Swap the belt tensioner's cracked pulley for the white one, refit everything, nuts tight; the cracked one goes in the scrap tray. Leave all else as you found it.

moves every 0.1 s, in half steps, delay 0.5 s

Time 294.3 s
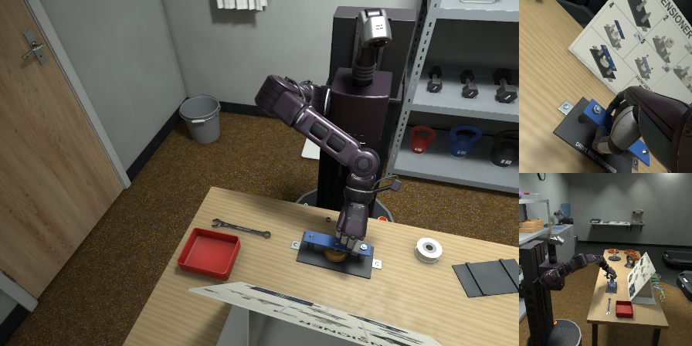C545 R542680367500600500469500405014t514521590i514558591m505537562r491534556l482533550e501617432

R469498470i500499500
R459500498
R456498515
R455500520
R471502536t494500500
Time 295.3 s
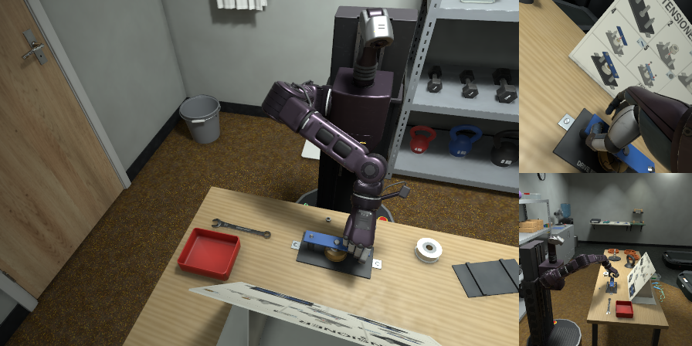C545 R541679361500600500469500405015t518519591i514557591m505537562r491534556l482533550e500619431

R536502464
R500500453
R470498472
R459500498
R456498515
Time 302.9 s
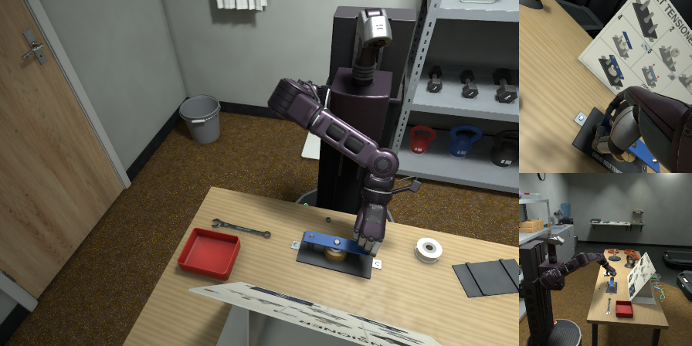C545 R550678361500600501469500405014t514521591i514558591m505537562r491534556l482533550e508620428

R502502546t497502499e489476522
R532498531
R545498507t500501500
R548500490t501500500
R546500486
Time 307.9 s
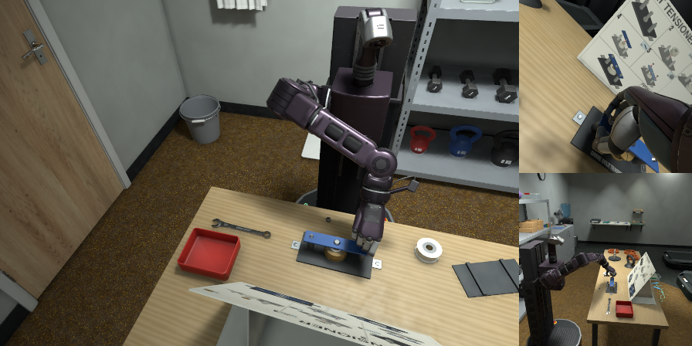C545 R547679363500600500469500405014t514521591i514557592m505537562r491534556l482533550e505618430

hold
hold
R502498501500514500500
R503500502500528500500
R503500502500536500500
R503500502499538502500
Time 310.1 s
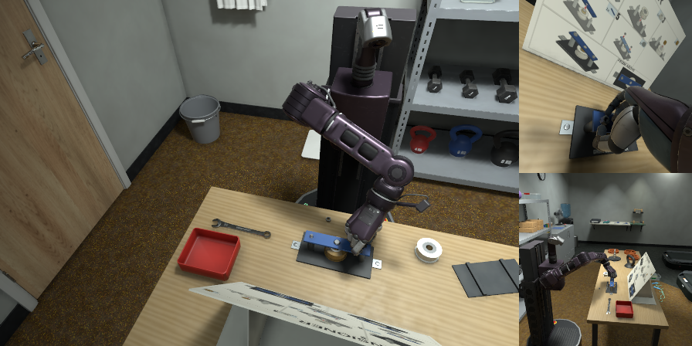C545 R545679362500600500426500433008t514525591i515554592m505537562r491534556l482533550e516620426

Rt500504500
Rt500500499i500497499
Rt500502498i501494498m500500499r500500498l501500499
Rt500503497i501493497m500500497l501500498
Ri501494498r500500497
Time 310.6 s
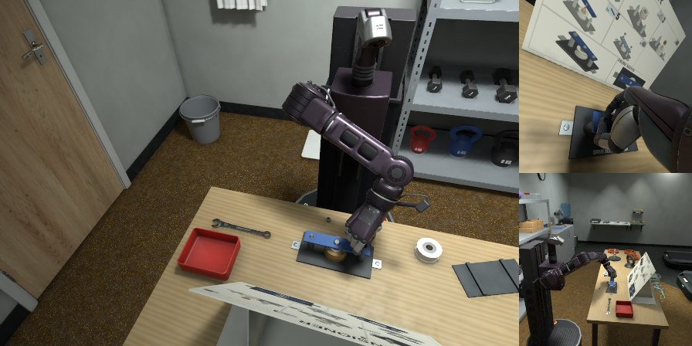C545 R545679362500600500426500433004t515527591i515551592m505537562r491534556l482533550e516620426

Rm500500497l501500498
Rm500500497r500500498l501500498
Rr500500498
Rm500500497r500500498l500500498
hold
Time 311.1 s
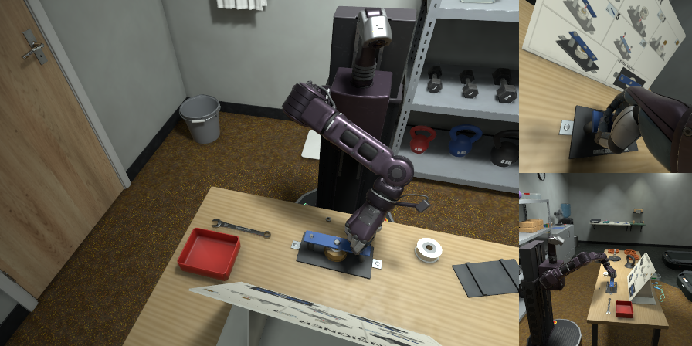C545 R545679362500600500426500433002t514528590i515550591m505537560r491534554l482533548e516620426

R502498501500496500500m500500498r500500498l500500498
R502498501500484500500m500500498r500500498
R501498503500470500500
R501498503498464499500e474484515
R502496501500464500500t501504499m500501499r500501499l500501499e482478517
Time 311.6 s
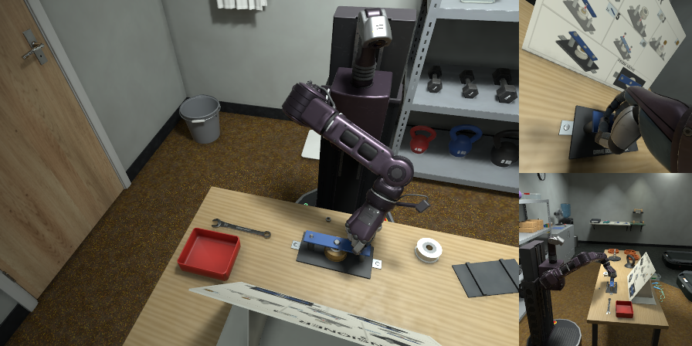C545 R545679362500600500426500433002t514528590i515550591m506537555r492533551l482533545e516620426

R503488502500478500500
R501484505500490500500
R502490524500492500500
R503500544500488500500
R503508556500486500500r500501499l500501500
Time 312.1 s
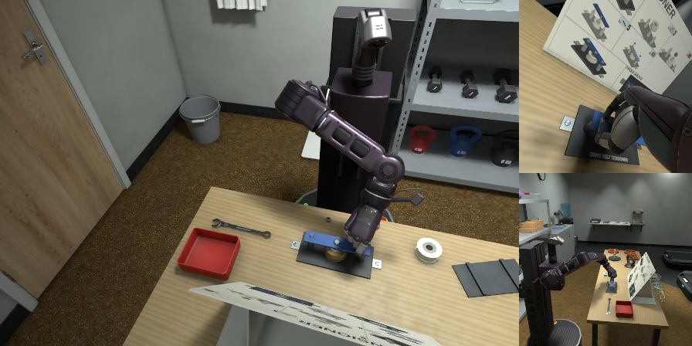C545 R545679362500600500444500417002t514528590i515549591m506537554r492533549l482533544e511617429

R504516559500486500500
R504522559500486500500
R505526557500486500500
R504530554500488500500
R503536549503488499500r499501499
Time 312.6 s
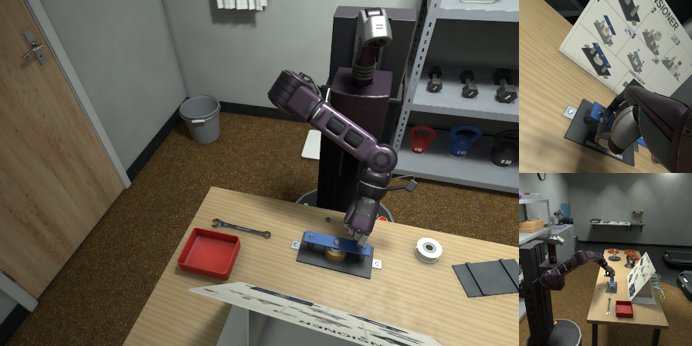C545 R546678370500600500454500411003t515528590i515549591m506538553r492534548l482534543e506614433

R504544540503490499500
R502548527502492501500
R503538514500494500500
R502524504
R502512501
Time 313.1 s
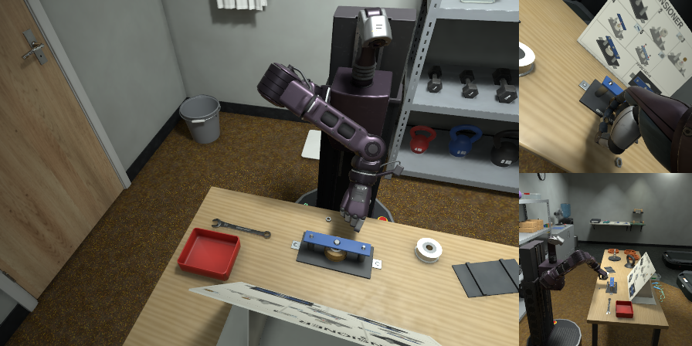C545 R547686384500600499465499406003t515528590i515549591m506538553r492535547l482535543e501612436

hold
hold
hold
hold
Rt500502499i500498499
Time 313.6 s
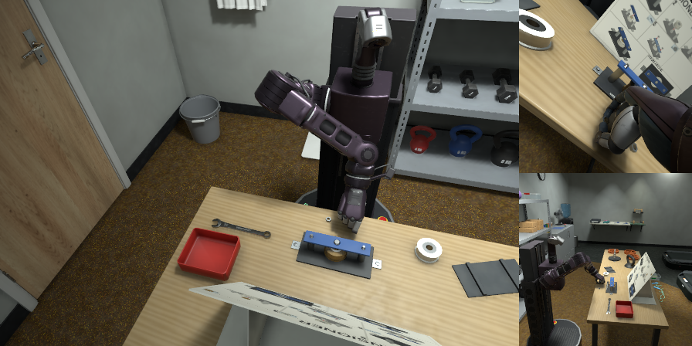C545 R547694388500600500469500405003t515528590i515549591m506538553r491536547l482535543e500615434

Rt500499500i500499500
Rt500498500i500502500
Rt500496501i500504500
Rt500493501i499509499m500499502r500500501l500500501
Rt500495501i499507500m500500505r501497503l500500503
Rt500498499m500500505r500498505l500499503
Rt500500499m500500505r500499503l501498505
R502494501m500499504r500500502l501498503
R502484501m500499504r500501503l501499502
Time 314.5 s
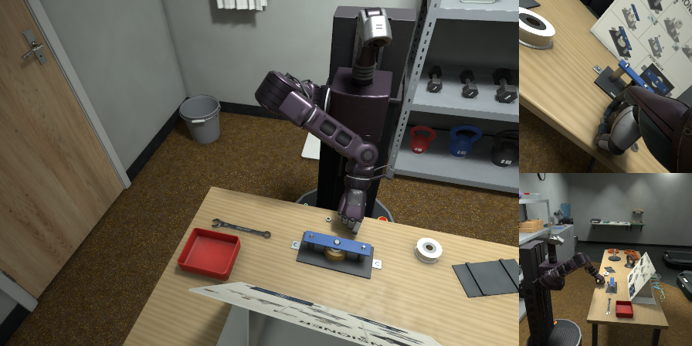C545 R547694388500600500469500405009t514523591i515553591m506538553r491536547l482535543e500615434

R498464496r500501503l500500501
R491438488r500501503l500500502
R482424475r500500502
R471426459
R469440455
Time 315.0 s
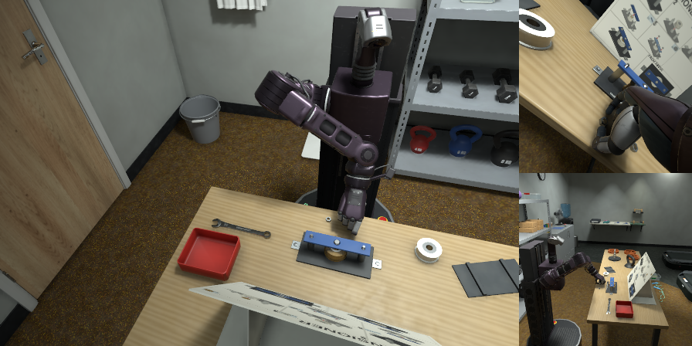C545 R547693388501600500469500405013t514521590i514558591m506536561r492534552l482533548e500615434

R475454464
R485472479
R495486492
hold
hold
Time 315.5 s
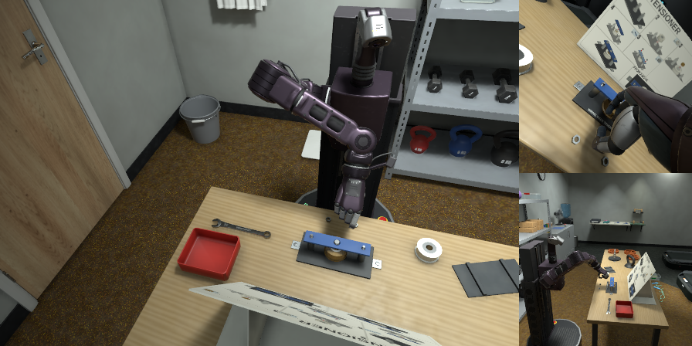C545 R541676380501600500469500405013t514521590i514558591m506536562r492534555l482533550e495611440

hold
hold
hold
hold
Rt500499502i500501502m500500501
Rt500495508i500507509m499501510
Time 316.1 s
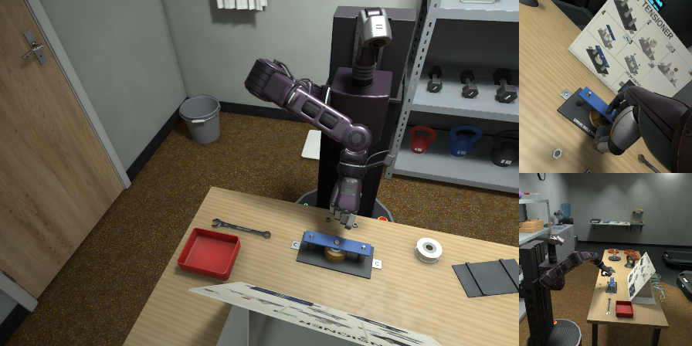C545 R539672377500600500469500405013t514521590i514558591m506536562r492534555l482533550e494611441

Rt500484513i501519513m498510527
Rt501475512i503526510m499535539
Rt499474506i505522504m500546533
Rt498483500i505512500m501543516
Ri503504499
Rm501511499
hold
R491500488t500515501i501490500m500489499
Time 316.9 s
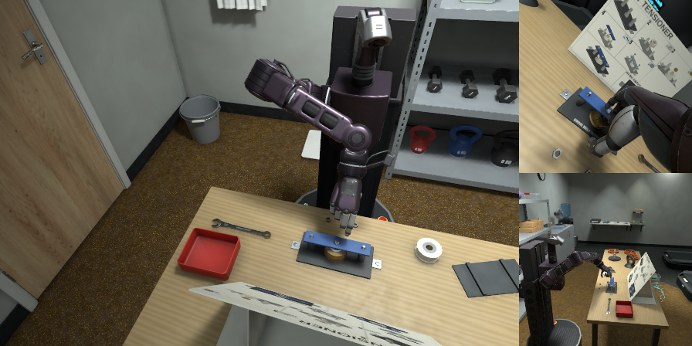C545 R539672377500600500469500405065t515497605i517585605m504564603r492534555l482533550e494611441

R475502464t500516501i501490500m500488500
R465508450t500514501m500489500
R465516453501500503500t500512500i500491499m500488500
R476524467t500506500i500490500m500488500
R491530485t500506500i500495500m500493500
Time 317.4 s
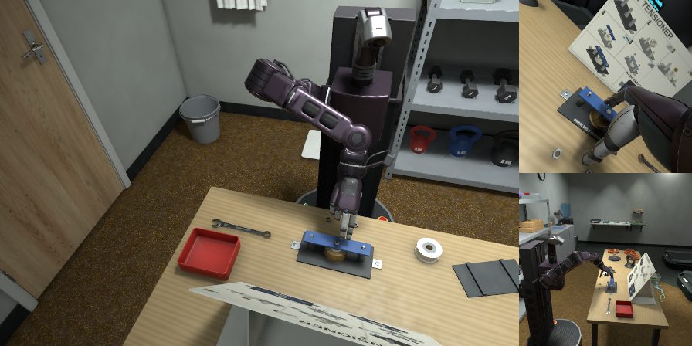C545 R538672377500600500469500405080t513493604i520584606m505587605r492534555l482533550e493611441

R499528497i500495500m500495500e503506495
Rt500505500i500499500m500499500l500500499e503500499
Rt500501500i500498500m500498500l501500500
Rt500503500i500498500m500497500
Rt500499500i500499500m500499500
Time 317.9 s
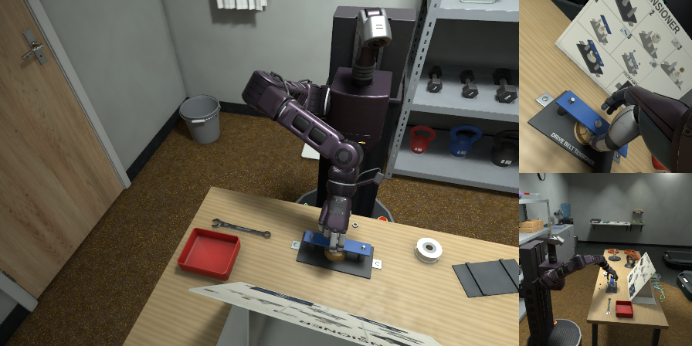C545 R531677367499600501469500405044t513511605i520568605m505568605r492534555l482533550e491617437

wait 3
Rt500506500i500494500m500494500
Rt500512500i500488500m500488500
Rt500512500i500488500
Rt500504499i500499499m500498499
Rt501511497i499497498m500497497r500500498l500500498
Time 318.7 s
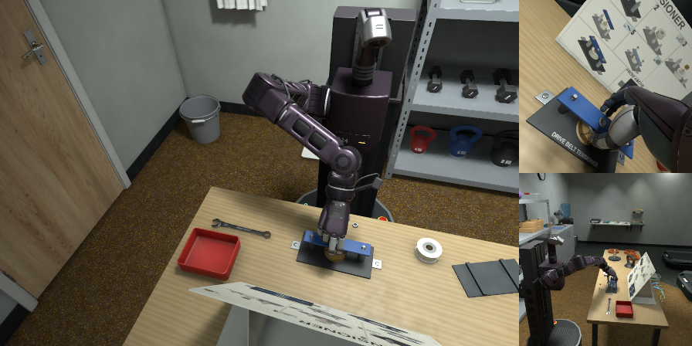C545 R531679367499600500469500405039t513513605i520566605m505565605r492534555l483533550e492617436

Rt502518494i498494497m500494496
R503496502m500492497r500500497
R502474501t501518495i499490498m500490497l501500498
R504454505r500500498
R510466525r500500498l501500498
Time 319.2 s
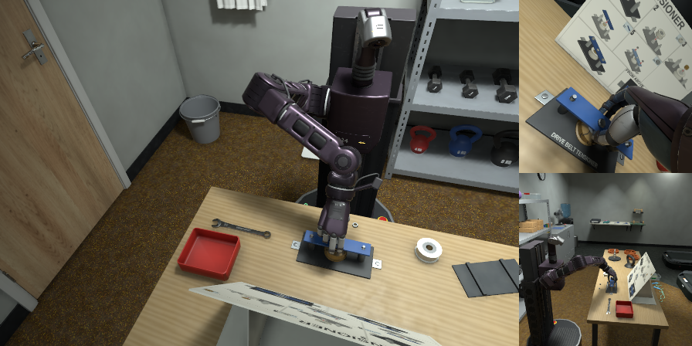C545 R531679367499600500469500405028t513518605i520560605m505560605r492534555l482533550e492617436

R517490548500502500500r500500498l500500498
R524512568
R528528581r500500498l500500498e496480521
R526542579e501486514
R524550568501500498500e502496504
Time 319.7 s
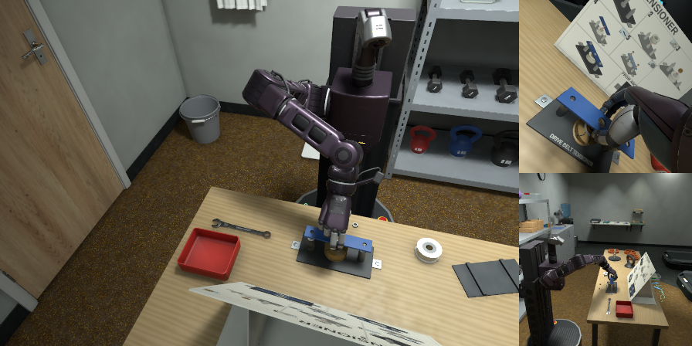C545 R532673369499600500469500405027t513520604i520559605m506559605r492534552l483533547e492615439

R517550548501500498500r500501498l500501499
R511546528
R506536513
R504526505
R502512501
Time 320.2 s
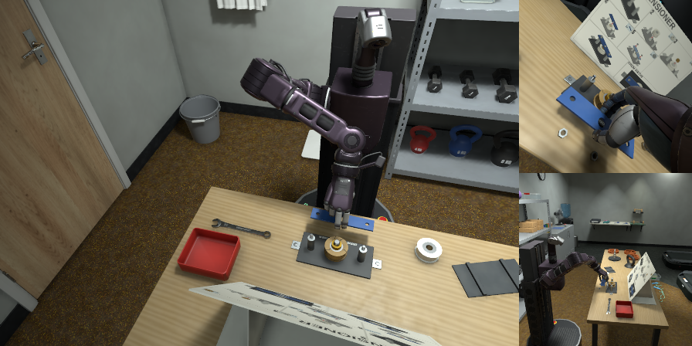C545 R538681387500600499469499405027t513520604i520559605m506559605r492534549l482533544e491611443

hold
hold
hold
hold
R502500501t501509498i499495499m500495499
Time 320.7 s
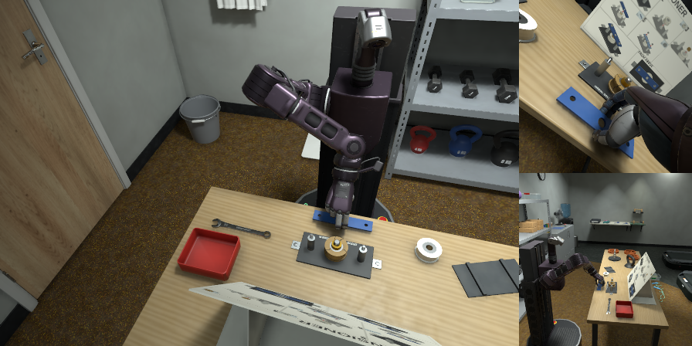C545 R539690391500600500469500405027t513520604i520559605m506559605r492535548l482534543e492614439

Rt501500500i500499500m500499500
Rt500498500i500502500m500502500
Rt500498500i500503500m500503500
Ri500502500
Rm500501500
R502492501
R502482501
R498460487r500500502l500500501
R490436466r500499503l500499504
R482432437
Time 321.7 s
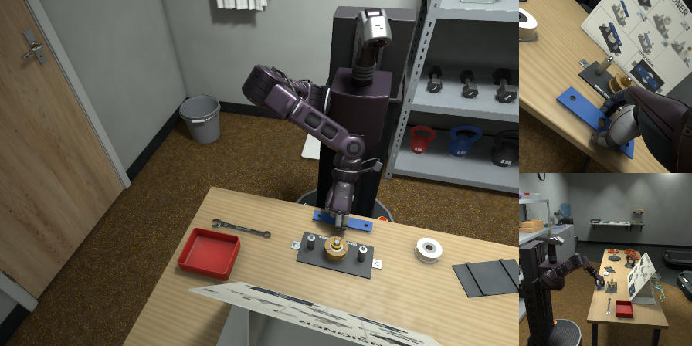C545 R539690391500600500469500405032t513517604i520562605m506562605r492535548l482534543e492614439

R475450414r500499505e502504492
R474472409
R475492419l500500501
R484512446l500500501
R494530475r500500501l500500501
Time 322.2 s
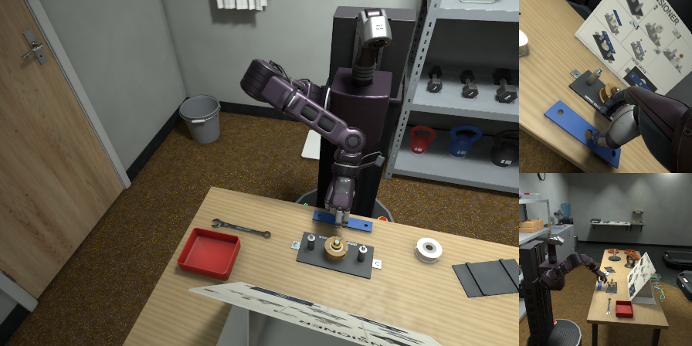C545 R537678384500600500469500405033t513517604i520562605m506562605r492534550l482533546e490612443

R501530494l500500501
Rl500500501
Rr500501501l501500502
hold
R502500501
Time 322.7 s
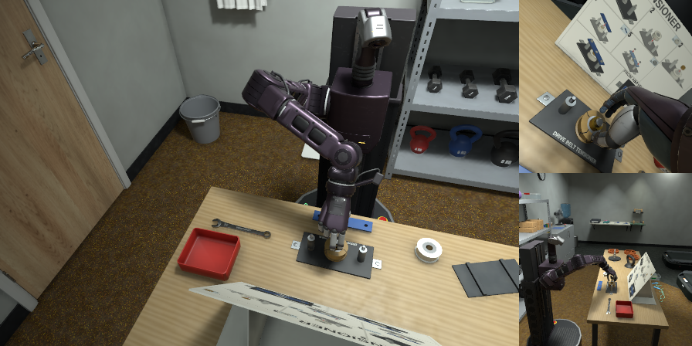C545 R531678367500600501469501405033t513517604i520562605m506562605r492533554l482533548e492617437

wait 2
Rt500512500i500488500m500488500
hold
Rt500511500i500488500m499488500
Rt500503499i499500499m499499499l500500499
Rt501508497i499499498m499498497r500500498l500500498
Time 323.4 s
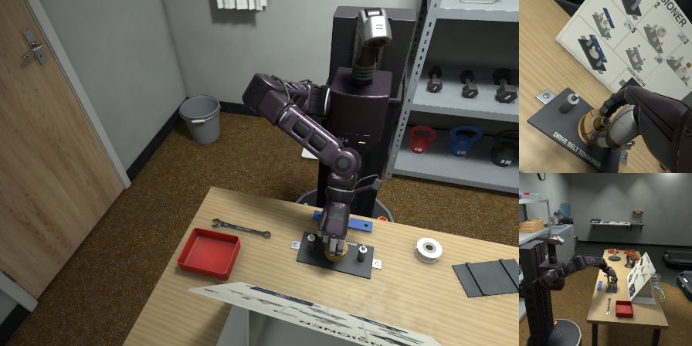C545 R531680367500600500469500405033t513517604i520562605m506562605r492534556l483533550e492618436

hold
R502484501t500510497i499495499m500494498r500500497l500500498
R502458501l500500498
R492452514r500500498
R476474535r499500498l500500498
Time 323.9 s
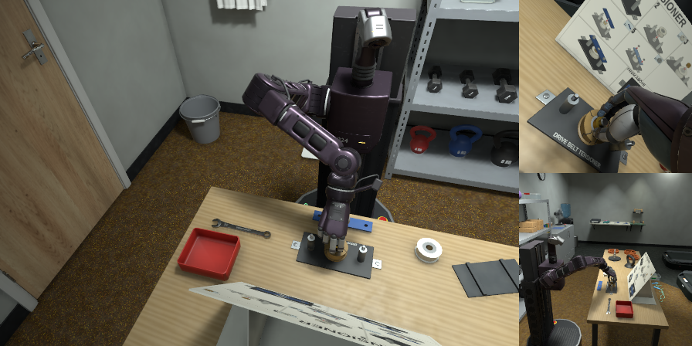C545 R531680367500600500469500405018t513523605i520554605m505555606r492534555l482533550e492618436

R461498556
R450510570t500509498m500493498r500500498l500501498e445490555
R444518576t500510498r500500498e441494562
R442524579t500512497i499494498m500492497r500501498l500501498
R446530577t500513496r500501498
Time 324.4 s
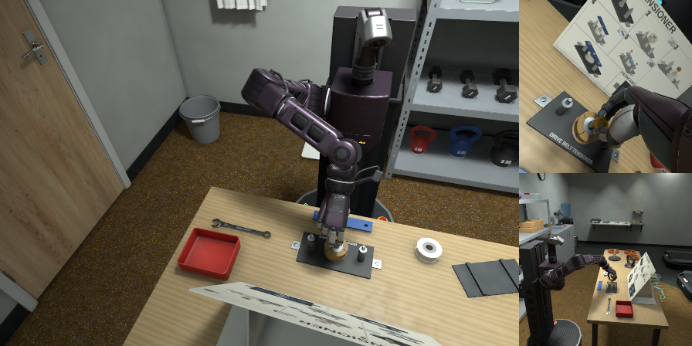C545 R529673370500600500469500405017t513524604i520553605m505555606r492534552l482533547e489615440

R448536574r500501498l500501498
R456542560
R469546542r500501499
R484544526t501511497i500496499m500493497
R495532511t500509498i500497500m500494498
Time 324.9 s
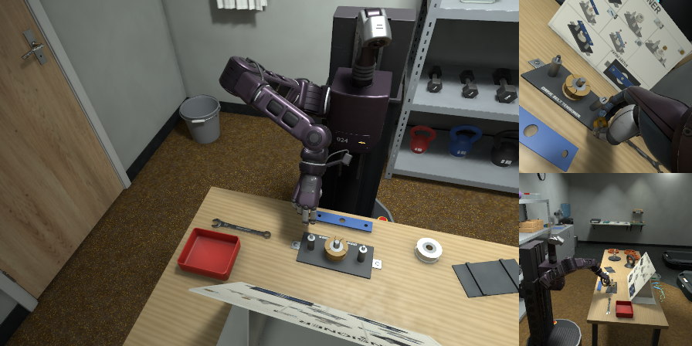C545 R514678389501600499469499405017t512524605i520552605m505554606r492535549l482534544e473615456

R501518503
R503508499i499497499
Rt501510498
hold
hold
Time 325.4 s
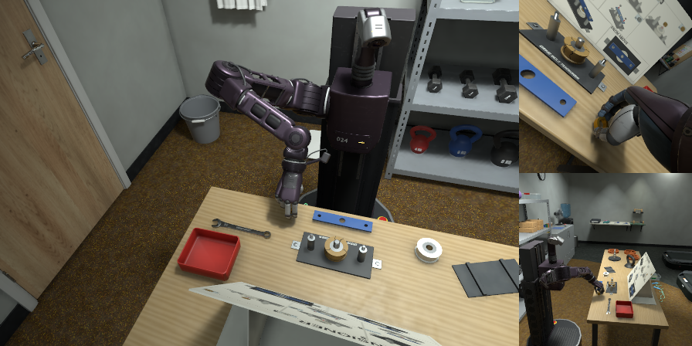C545 R507689400500600500469500405017t512524604i520553605m506555606r492536547l482535543e464622463

hold
Rt500505499i500498500m500497499
Rt499500500i500499500m500499500
Rt500498500i500502500m500502500
Rt500496500i500504500m500504500
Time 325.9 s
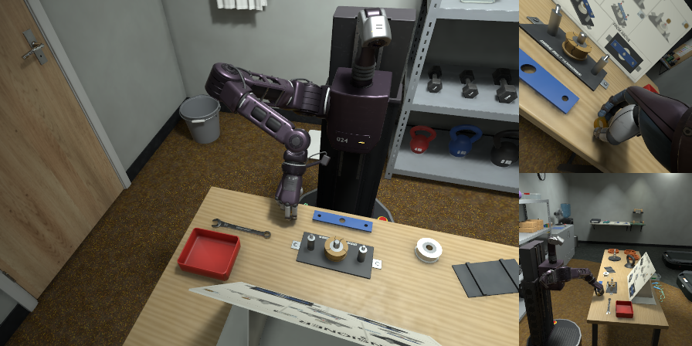C545 R507690400500600500469500405017t512524605i520553605m506555606r492536547l482535543e464622462

Rt500490499i500511499m500511499r500500501l500500501
Rt501479499i500522500m500521499r500499504l501498503
Ri500521500m500519500r500499503l500499503
Rr500499505l500498505
Rt500495500r500499504l500499504
Rr500499504
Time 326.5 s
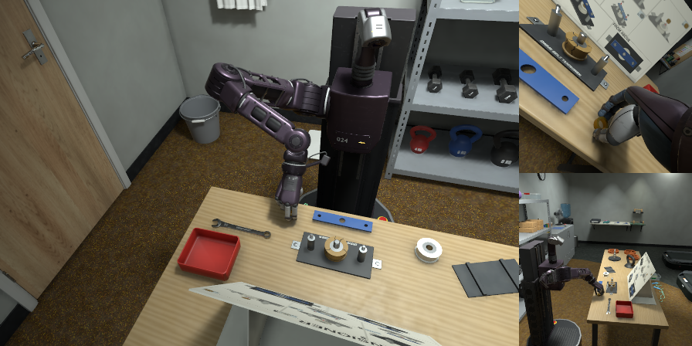C545 R507690399500600500469500405023t512521605i520556605m506558606r492536547l482535543e464622462

R502492501r500500502
R502478501l500500501
R507466500495510497500r500500501
R516460496485532491500
R530462490476548485500
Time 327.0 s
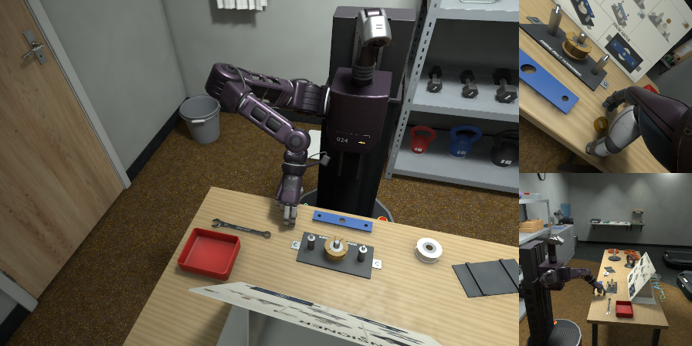C545 R507690399500600500469500405065t513500604i520578605m506578606r492534553l482533549e464622462

R540470485473554483500e547464465
R544476478473554483500e575442462
R546480474473554483500e598430462
R546482467473554483500e615434462
R545486462471554482500e617450459
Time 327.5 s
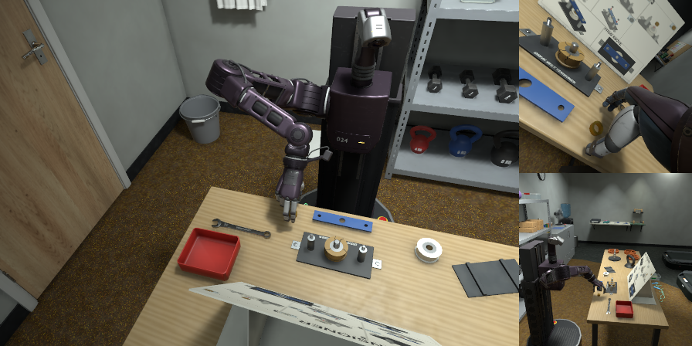C545 R509683399504600492455495411065t513500604i520578605m506578606r492534555l482533550e467618461

R543488453471554482500e616466461
R540490447471556482500e605488454
R539492444473556483500e590508452
R537496443473554483500e581520451
R530500451474550484500e555534452
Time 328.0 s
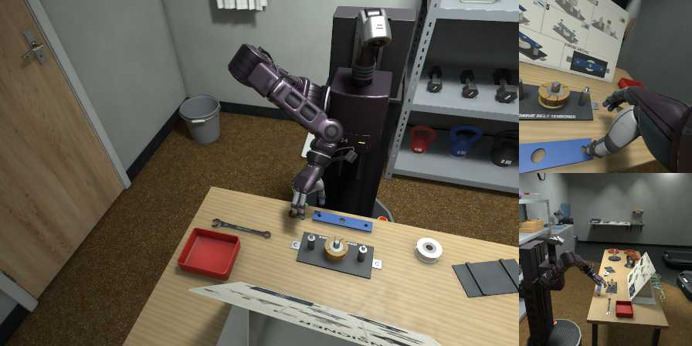C545 R520677391508593464417487446065t513500604i520578605m506578606r492534555l482533550e493603451

R520504463476544485500e541532460
R511516474483530490500e532526470
R504532482e517528473
R499544486498504499500e503532472
R498546485e501534472
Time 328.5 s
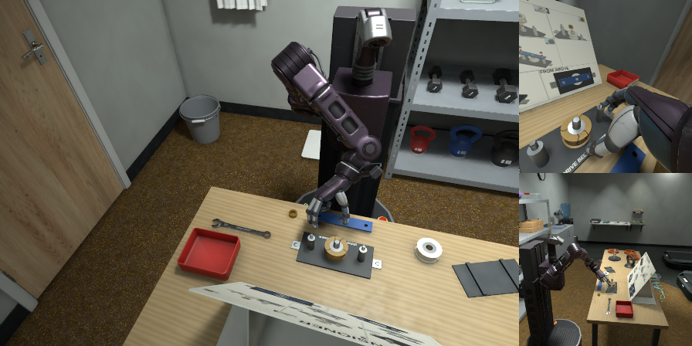C545 R530675375497580440400493496065t513500604i520578605m506578606r492534555l482533550e515606438

R499534490e500526481
R500516496m500500499
Rm500501499
hold
Rm500502500
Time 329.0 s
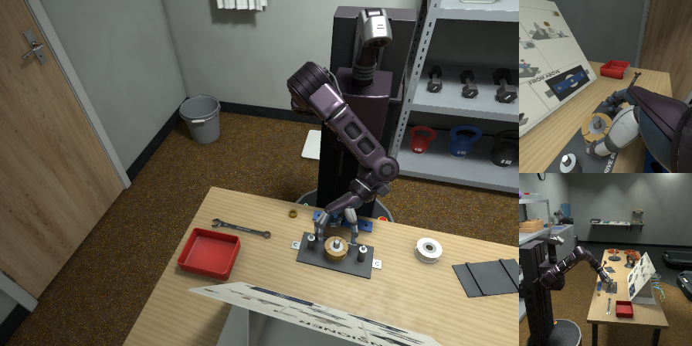C545 R531682369490575434401500515065t513500604i520578605m506578606r492534555l482533550e519614430

hold
Rm500503500
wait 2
Rt500512500i500488500m500488500
hold
Rt500512500i500489500m500488500
Rt500510500i500497500
Rt500506499i499497499m500497499r500500499
Rt501514498i499493499m500493498r500500498l501501498
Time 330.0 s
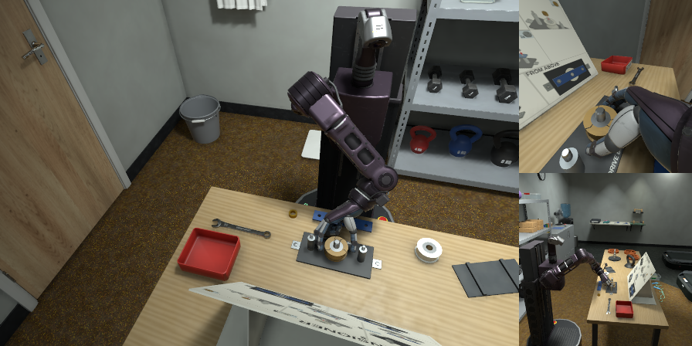C545 R531686368490574434401500515061t513502605i520576606m505576605r492534555l482533550e519615429

Rt502521496i499489498m500489497r500500497
Ri499490499
Rt502522496i499488499m499487497r500500498l500500498
Rr500500498
R502486501t501521496r500500498l500500498
R502462501
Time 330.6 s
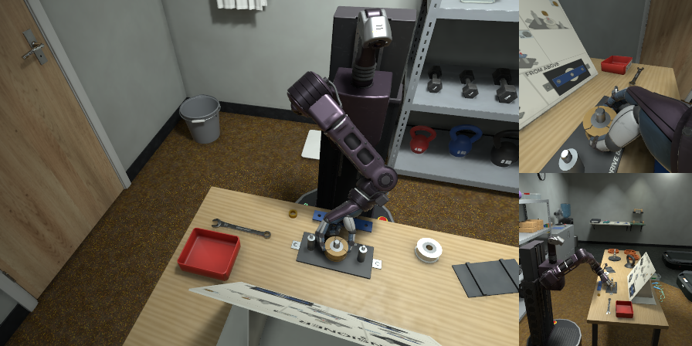C545 R531686368490575434401500515044t513511604i520568605m506567605r492534554l482533548e519615429

R502442501t501522496r500500498l500501498e500466526
R503436502e503462530
R487446502500498500500
R459466498503494499500r500501498l500501498
R428484496504492500500e444484527
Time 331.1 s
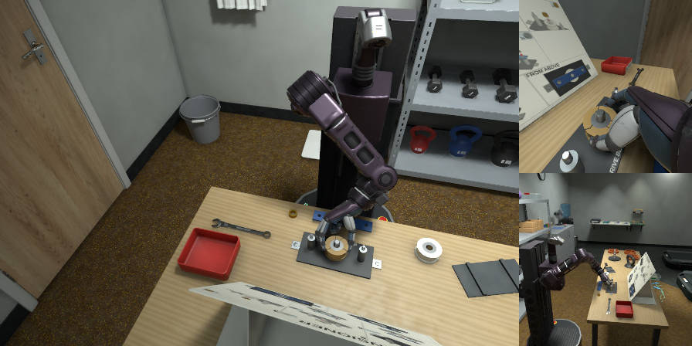C545 R531682368490575434401500515044t512511604i519567605m505567605r492534551l482534546e519614430

R406494496504492500500e434488528
R395498495504492500500e424496529
R394500496504492500500i500489498m500488497r499501499e421504529
R393502495504492500500e423510530
R394502496503494499500e423516530
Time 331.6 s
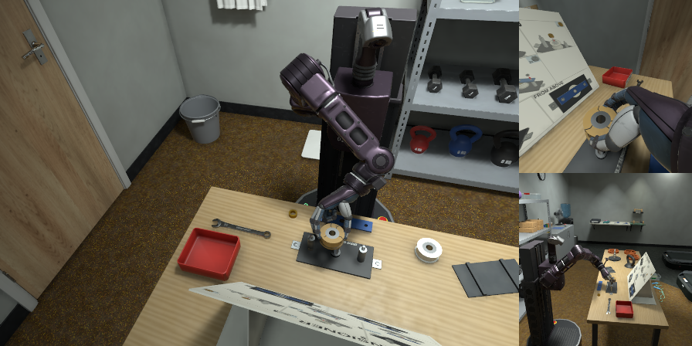C545 R523671367493576435401500511043t512510604i519566605m505567605r492534548l482535543e512607437

R395504495503494499500e415530528
R395504495503494502500e408544528
R395506495503494502500e407558530
R395506495502494501500e416562530
R396506493502496501500e426564530
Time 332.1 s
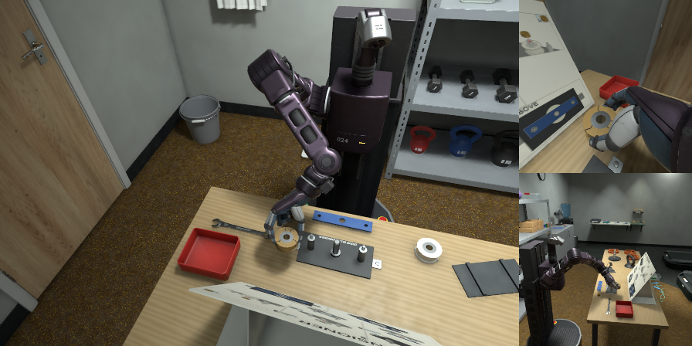C545 R495672366498578438400500504043t512510604i520566605m506567605r491535547l482535543e492608445

R403504494502496501500e437564527
R413506496e452554525
R431504498500498500500e468540518
R458502500500498500500e479528511
R483500501
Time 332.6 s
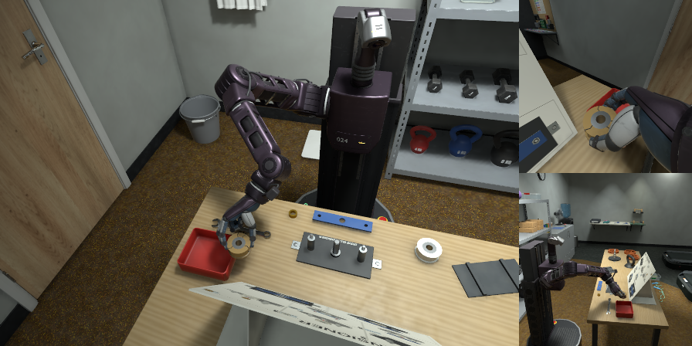C545 R467674365501580440400500498043t512510604i520566605m506567605r491535547l482535543e470622453

hold
hold
hold
hold
hold
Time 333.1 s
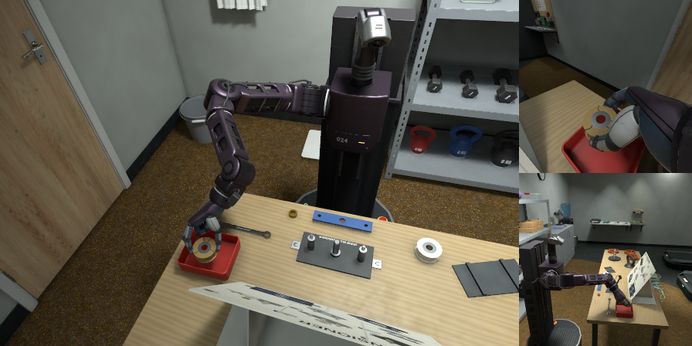C545 R451675364502581441400500496043t512510604i520566605m506567605r491535547l482535543e462632457

hold
hold
hold
R503496502t502522496i500490499m499488497r500501500
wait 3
R502520504494484499500
R502544508488472497500e461552537
R501558510489478498500
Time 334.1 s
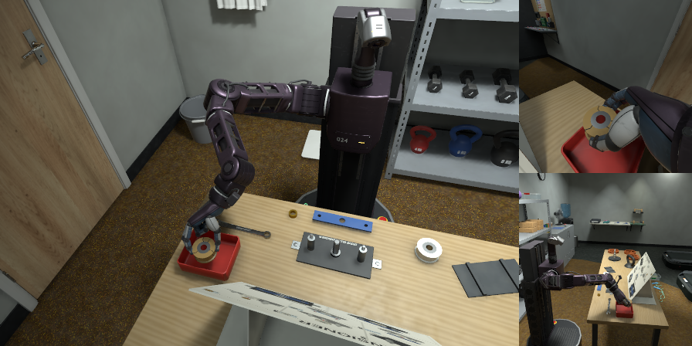C545 R451675364502581441400500496043t512510604i520566605m506567605r491536547l482535543e462632457

R501558505
R504536500
R504512500
hold
hold
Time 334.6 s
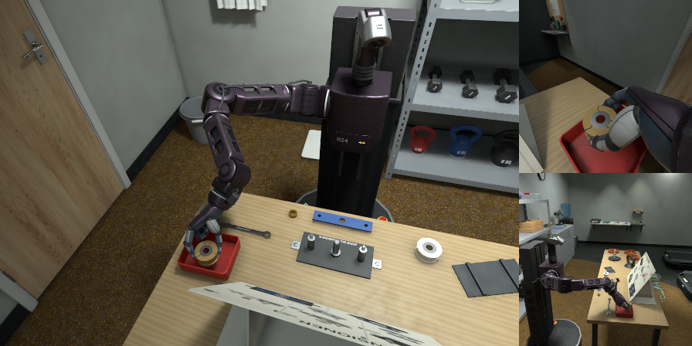C545 R451683365511577438401501484043t513510604i520566605m506567605r491536547l482535543e457639462

hold
R502498501t502517498i500492499m499491498
Rt501506500i500497500m500497500
Rt500499500i500501500m500501500
Rt500497500i500503500m500503500
Rt500496500i500505500m500505500
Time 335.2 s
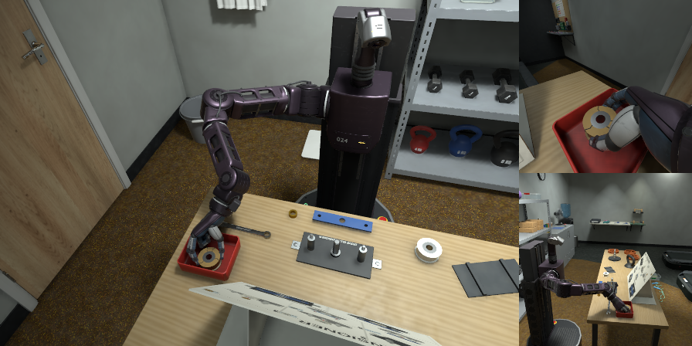C545 R452688365512577437402501483044t513510604i520567605m506567605r491536547l482535543e456642462

Rt500486500i500515500m500515500r500498502l500498502
Rt500488500m500512500r500498505l500499502
Rt500493500i500508500r500500504l500498505
Rr500500503l500499503
Rt500501500r500500502l501498503
R502496501m499501500l501499502
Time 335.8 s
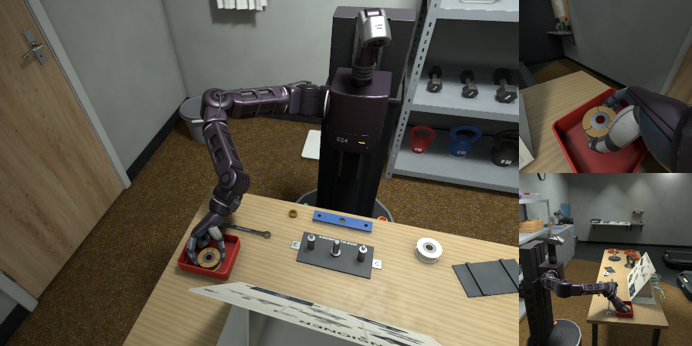C545 R452688365511577437402501483057t513504605i520574606m506573606r491536547l482535543e456642462

R502482501r500500502l501500501
R502466501l500500501
R502456501r500500502
R507448500500498500500l500500501
R532440501498488499500
